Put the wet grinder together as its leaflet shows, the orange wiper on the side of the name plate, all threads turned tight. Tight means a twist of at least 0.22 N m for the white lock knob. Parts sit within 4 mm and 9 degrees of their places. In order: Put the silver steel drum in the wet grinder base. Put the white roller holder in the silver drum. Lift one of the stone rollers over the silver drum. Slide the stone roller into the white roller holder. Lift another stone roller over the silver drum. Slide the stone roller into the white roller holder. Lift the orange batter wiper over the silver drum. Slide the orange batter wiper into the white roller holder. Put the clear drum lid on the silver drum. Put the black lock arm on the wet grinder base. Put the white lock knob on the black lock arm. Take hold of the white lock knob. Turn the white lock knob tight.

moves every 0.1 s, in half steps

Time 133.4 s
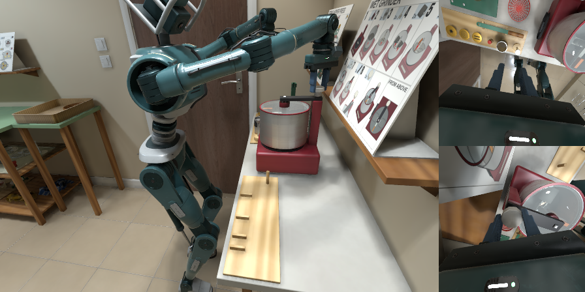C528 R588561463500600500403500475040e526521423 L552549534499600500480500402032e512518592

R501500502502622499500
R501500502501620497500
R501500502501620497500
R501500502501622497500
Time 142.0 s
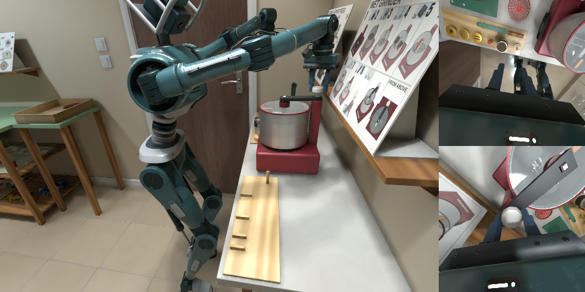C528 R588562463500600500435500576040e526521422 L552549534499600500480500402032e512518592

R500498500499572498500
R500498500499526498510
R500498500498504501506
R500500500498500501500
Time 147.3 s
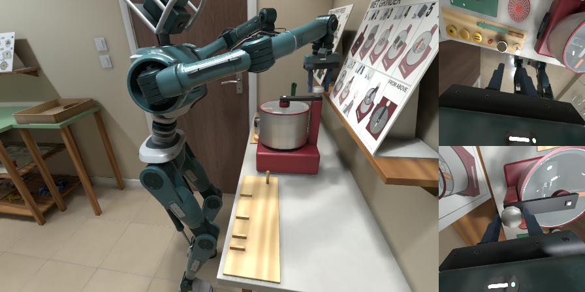C528 R588562464501600501400501504046e526521422 L552549534499600500480500402032e512518592

R500500500498380501500
R500500500498378501500
R500500500500378500500
R500500500500378500500
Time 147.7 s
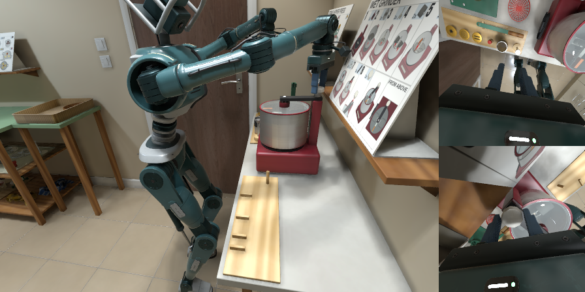C528 R588562464500600501434501425046e526522422 L552549534499600500480500402032e512518592

R500500500498378501500
R498500501498378501500
R498500501500380500500
R499500498500388500500
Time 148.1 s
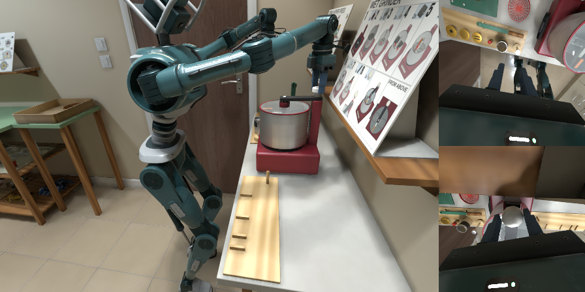C528 R587562464500600501517501401046e526522423 L552549534499600500480500402032e512518592

R502500499498428501500
R500500500498474501484
R500500500500496500500
hold
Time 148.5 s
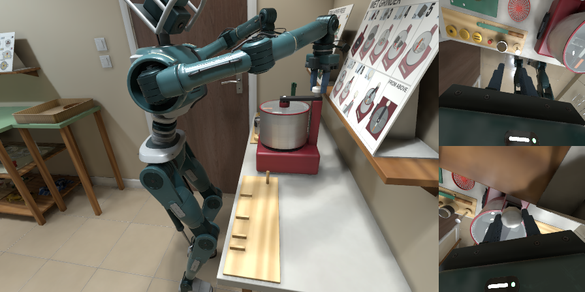C528 R588562463500600500538500408040e526522423 L552549534499600500480500402032e512518592

hold
hold
hold
R499500503500546500500
R499500503502594499500
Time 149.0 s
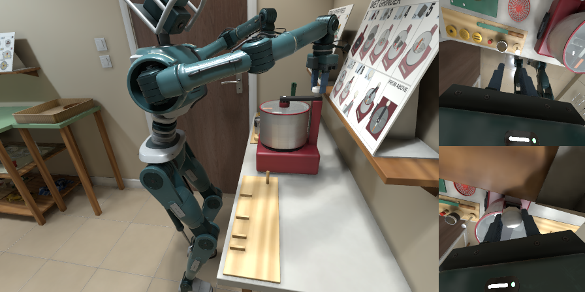C528 R588562463500600500516500401040e526522423 L552549534499600500480500402032e512518592

R499500503502612499500
R501500502502614499500
R501500502502612499500
R501500502502614499500
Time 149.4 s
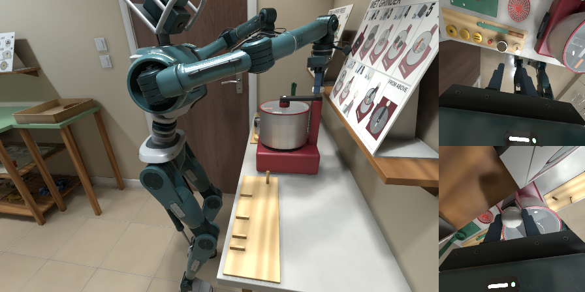C528 R588562463500600500446500416040e526522423 L552549534499600500480500402032e512518592

R501500502502614499500
R501500502502612499500
R501500502501612497500
R501500502501614497500
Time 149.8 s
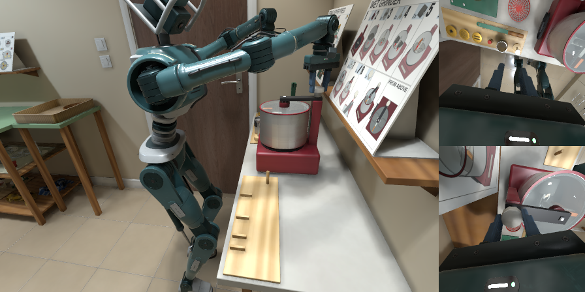C528 R588562463499600500400499494040e526522423 L552549534499600500480500402032e512518592

R501500502501614497500
R501500502501610497500e497490495
R500500500501596497500
R500500500500578496500
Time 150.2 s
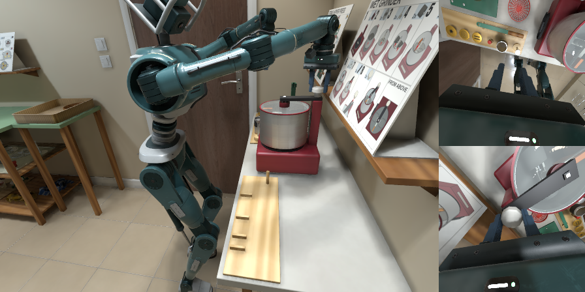C528 R588562464500600501423499564040e526520423 L552549534499600500480500402032e512518592

R500500500498562496500
R500500500499550498500
R500500500499540498500
R500500500497532499500
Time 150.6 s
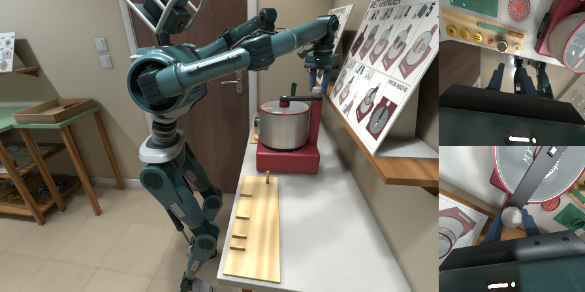C528 R588562463500600501450499587040e526520422 L552549534499600500480500402032e512518592

R500500500497528499500
R500500500497528499500
R500500500497528499500
R500500500497528499500
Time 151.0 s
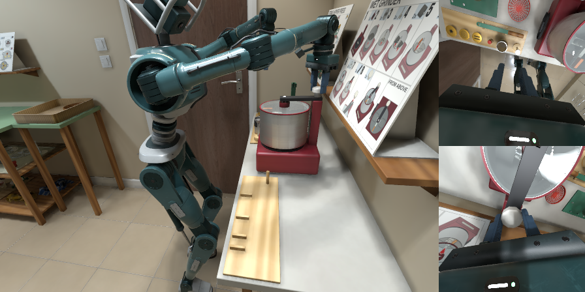C528 R588562463500600501469499595040e526520423 L552549534499600500480500402032e512518592

R500500500497528499500
R500500500497530499500
R500500500497530499500
R500500500497528499500
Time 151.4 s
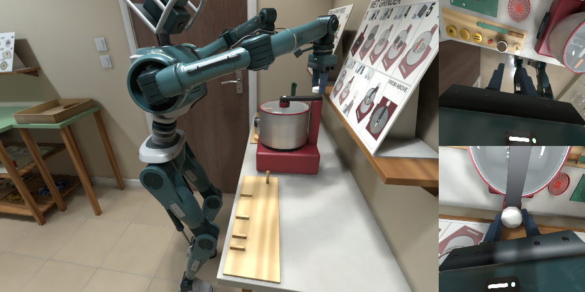C528 R588562463500600500489500599040e526520423 L552549534499600500480500402032e512518592

R500500500497522499500
R500500500497514499500
R500500500497512499500
R500500500500498500500
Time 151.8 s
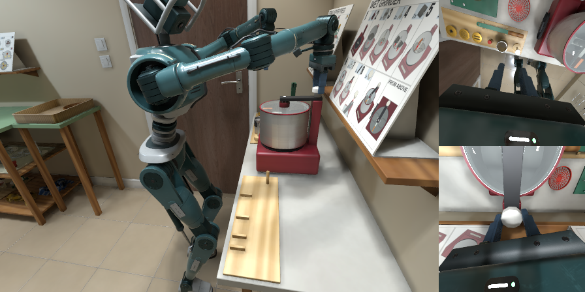C528 R588562463500600500498500600040e526520422 L552549534499600500480500402032e512518592

hold
hold
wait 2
R500500500500496500516
hold
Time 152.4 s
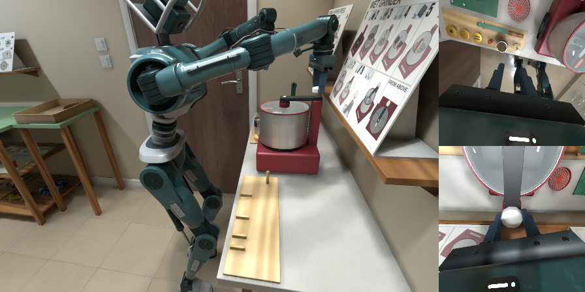C528 R588562463500600501496500600040e526520422 L552549534499600500480500402032e512518592

hold
hold
hold
hold
R500490500
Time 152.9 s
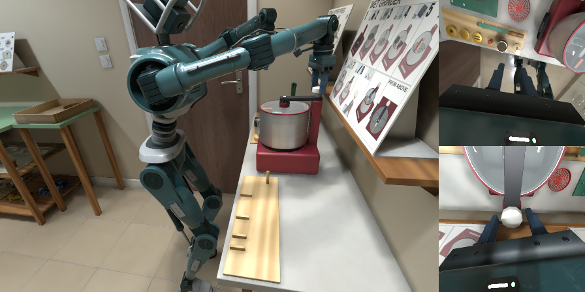C528 R588562463500600501494500600056e526520422 L552549534499600500480500402032e512518592

R500468500
R487452496500492500500
R461456481500474500500
R437470464500458500500
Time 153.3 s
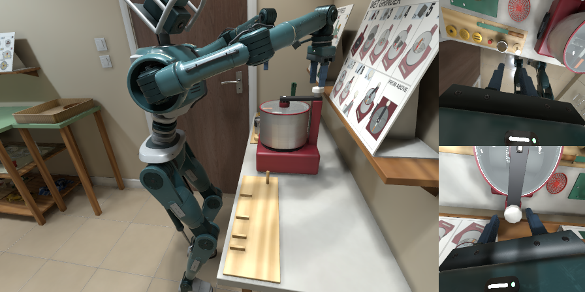C528 R586555463500600500490500599056e525516419 L552549534499600500480500402032e512518592

R418480454500446500500
R409486452501440502500
R406486451499438503500
R409488452499440503500e459486413
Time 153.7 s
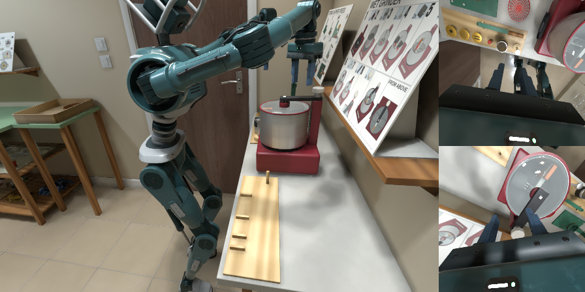C528 R566550452501600500447500585056e519514396 L552549534499600500480500402032e512518592

R415490456501444502500e454480422
R430492464501454502500e463492440
R449494474499466503500
R470496484499478503500
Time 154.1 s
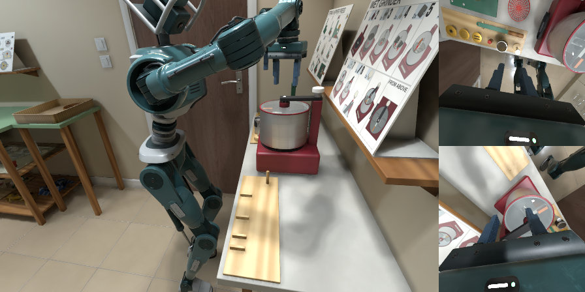C528 R551549444501600500421501562056e511512383 L552549534499600500480500402032e512518592

R486498494
hold
R500500500500500500500
hold
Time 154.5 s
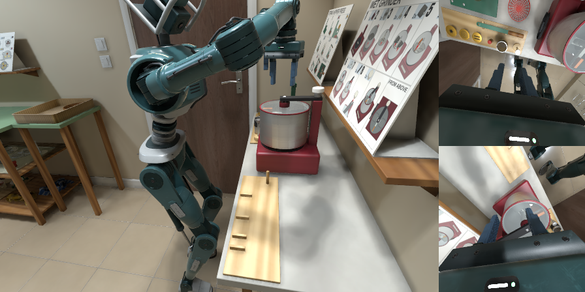C528 R549548443500600500419500558056e511512381 L552549534499600500480500402032e512518592

hold
hold
hold
hold
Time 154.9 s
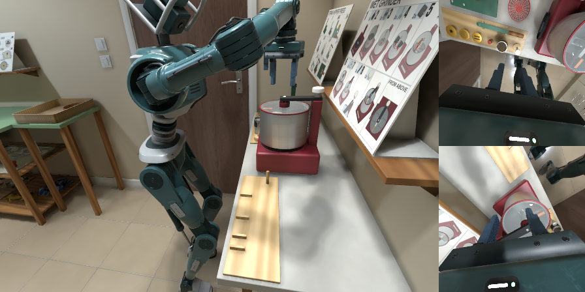C528 R549548443500600500419500558056e510512381 L552549534499600500480500402032e512518592

hold
hold
hold
hold
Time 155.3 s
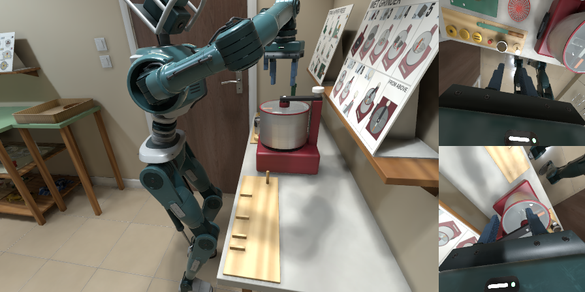C528 R549548443500600500419500558056e510512381 L552549534499600500480500402032e512518592

done
